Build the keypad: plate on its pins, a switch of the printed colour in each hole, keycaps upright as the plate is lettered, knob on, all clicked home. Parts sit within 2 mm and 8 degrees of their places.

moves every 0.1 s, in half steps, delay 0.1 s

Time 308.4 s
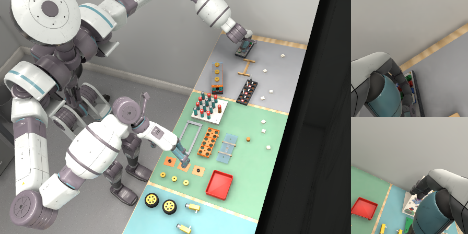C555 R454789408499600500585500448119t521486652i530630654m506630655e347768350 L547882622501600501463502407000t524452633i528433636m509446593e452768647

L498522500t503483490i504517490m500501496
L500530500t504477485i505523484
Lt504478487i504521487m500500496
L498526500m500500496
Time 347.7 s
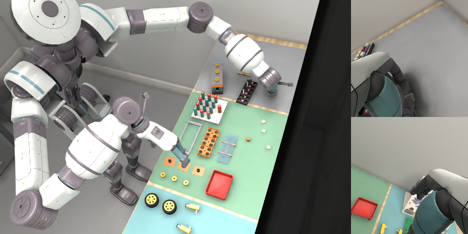C555 R454789408499600500585500448119t521486652i530630654m506630655e347768350 L572890546499600495486495401001t524458634i527426636m509446585e486790589

L500498500m500500496
L500482500
L498460502500502500500m500499497
L495434515500514500500e495460546
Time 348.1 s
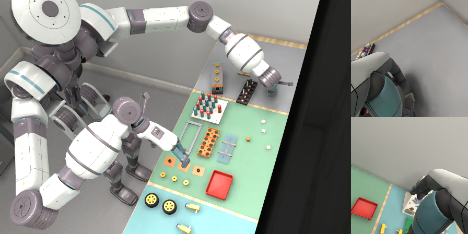C555 R454790408499600500585500448119t521486652i530630654m506630655e347768350 L572887546499600495486495401001t524458634i527426636m509446581e486789590

L490422531500528502500e483448575
L484422554498544502500m500499499e470446602
L480436571498556502500e453450620
L477454586498560500500e438454629
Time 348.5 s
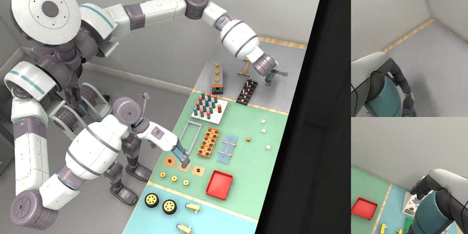C555 R454789408500600500585500448119t521486652i530630654m506630655e347768350 L570872554498600495463495407002t524458634i527426636m509444579e483780604

L476466591498562500500
L472478595498562500500
L473486597498562500500
L473492597498562500500
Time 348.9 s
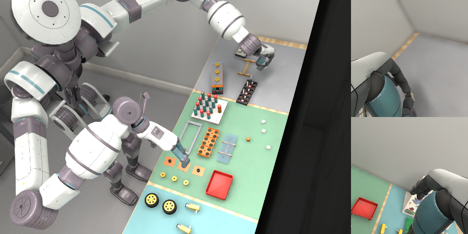C555 R454789408500600500585500448119t521486652i530630654m506630655e347769350 L565865573496600497427495432002t524458634i527426636m509444579e469772629

L473496599498562500500
L473500599498562498500
L473504599496562499500
L475508597496562501500
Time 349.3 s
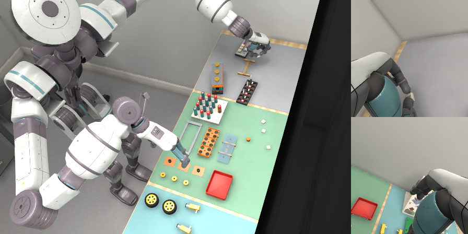C555 R454789408500600500585500448119t521486652i530630654m506630655e347769350 L559865593495600499405495470002t524458634i527426636m509444579e451766648

L476510595498560500500
L480516584498552500500
L482518573498544498500
L485520564498542500500
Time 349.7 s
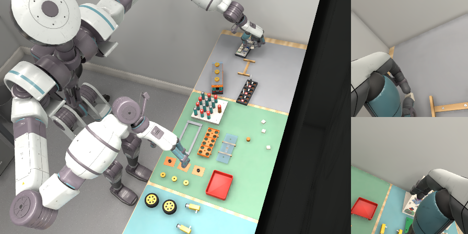C555 R454789409500600500585500448119t521486652i530630654m506630655e347769350 L554867611494600501401494510002t524458634i527426636m509444579e438762658

L486530562498538500500
L487542558498532500500
L488550551498526500500
L494546532500516500500
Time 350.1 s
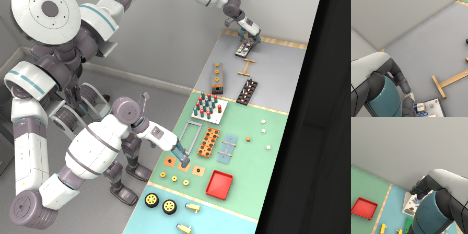C555 R454789408500600500585500448119t521486652i530630654m506630655e347769350 L551874623494600502407494535002t524458634i527426636m509444579e435761659

L498536513
L498520502
hold
hold
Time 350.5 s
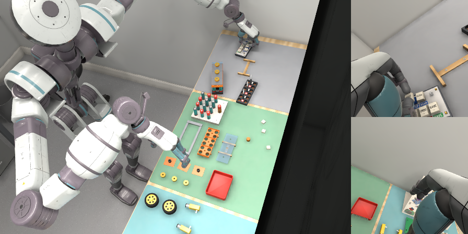C555 R454789408499600500585500448119t521486652i530630654m506630655e347769350 L551880626495600502408494540002t524458634i527426636m509444579e437762658

hold
hold
L502504500500496498500
L502508500500494498500
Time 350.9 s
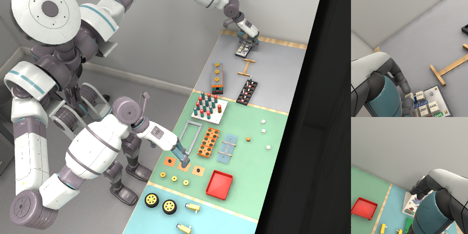C555 R454789409499600500585500448119t521486652i530630654m506630655e347768350 L551880626495600502408494539002t524458634i527426636m509444579e437762658

L500512500
L502514500
L502514500
L500512500
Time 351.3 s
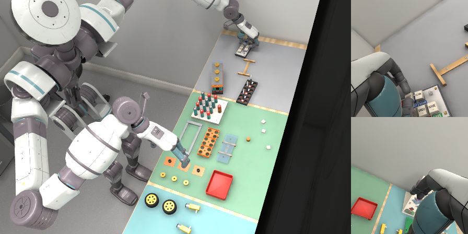C555 R454789408499600500585500448119t521486652i530630654m506630655e347768350 L551883626495600502407495537002t524458634i527426636m509444579e438763657

L500506500500498500500
hold
L500504500500500500500
hold
